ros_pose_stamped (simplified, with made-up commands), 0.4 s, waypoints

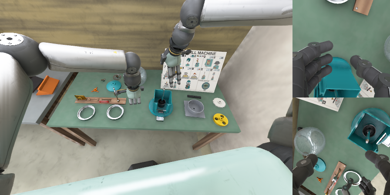R 592 -206 335, 34 2 -94, -91 -25 -34, 78, tips 0 -49 145, 23 102 129, 0 47 147, -23 102 129. L 540 -10 184, 26 2 -97, 97 -1 26, 28, tips 0 24 145, 23 -22 147, 0 -22 147, -23 -22 147. Base. Camera 128 -13 727, 59 -10 -80, -17 -99 0
right_pose: {position: {x: 0.5919, y: -0.2060, z: 0.3351}, orientation: {x: -0.779, y: 0.602, z: -0.131, w: 0.116}}
right_gripper: {position: 0.0781}
right_thumb: {thumb_x: 0.0000, thumb_y: -0.0486, thumb_z: 0.1450}
right_index: {index_x: 0.0230, index_y: 0.1022, index_z: 0.1292}
right_middle: {middle_x: 0.0000, middle_y: 0.0472, middle_z: 0.1469}
right_ring: {ring_x: -0.0230, ring_y: 0.1022, ring_z: 0.1292}
left_pose: {position: {x: 0.5405, y: -0.0102, z: 0.1838}, orientation: {x: 0.703, y: 0.699, z: 0.099, w: 0.087}}
left_gripper: {position: 0.0282}
left_thumb: {thumb_x: 0.0000, thumb_y: 0.0240, thumb_z: 0.1451}
left_index: {index_x: 0.0230, index_y: -0.0220, index_z: 0.1468}
left_middle: {middle_x: 0.0000, middle_y: -0.0219, middle_z: 0.1466}
left_ring: {ring_x: -0.0230, ring_y: -0.0221, ring_z: 0.1466}
base: {forward: 0.0000, left: 0.0000, turn_left: 0.000}

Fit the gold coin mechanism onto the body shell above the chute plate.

right_pose: {position: {x: 0.5906, y: -0.2057, z: 0.3361}, orientation: {x: -0.779, y: 0.602, z: -0.131, w: 0.116}}
right_gripper: {position: 0.0785}
right_thumb: {thumb_x: 0.0000, thumb_y: -0.0485, thumb_z: 0.1449}
right_index: {index_x: 0.0230, index_y: 0.1022, index_z: 0.1288}
right_middle: {middle_x: 0.0000, middle_y: 0.0475, middle_z: 0.1469}
right_ring: {ring_x: -0.0230, ring_y: 0.1022, ring_z: 0.1288}
left_pose: {position: {x: 0.5392, y: -0.0102, z: 0.1847}, orientation: {x: 0.704, y: 0.698, z: 0.100, w: 0.088}}
left_gripper: {position: 0.0279}
left_thumb: {thumb_x: 0.0000, thumb_y: 0.0243, thumb_z: 0.1452}
left_index: {index_x: 0.0230, index_y: -0.0219, index_z: 0.1468}
left_middle: {middle_x: 0.0000, middle_y: -0.0225, middle_z: 0.1469}
left_ring: {ring_x: -0.0230, ring_y: -0.0221, ring_z: 0.1467}
base: {forward: 0.0460, left: 0.0443, turn_left: 0.139}
